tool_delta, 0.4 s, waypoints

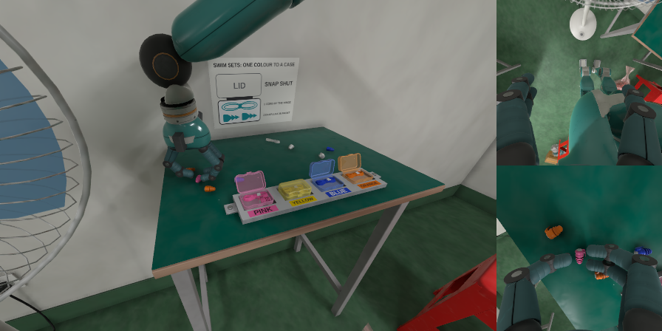R -116 237 344, 3 99 14, 100 -2 -4, 19, tips 0 -19 130, 12 18 131, -12 17 131. L -227 -69 -103, 0 100 0, 70 0 71, 126, tips 0 75 145, 12 -74 147, -12 -74 147. Base. Head -45 31. Camera 248, 0 51 86, 100 0 0

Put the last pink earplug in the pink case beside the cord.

R499500511500500500502t500499500i500501500m500501500 L500500500 B500500500
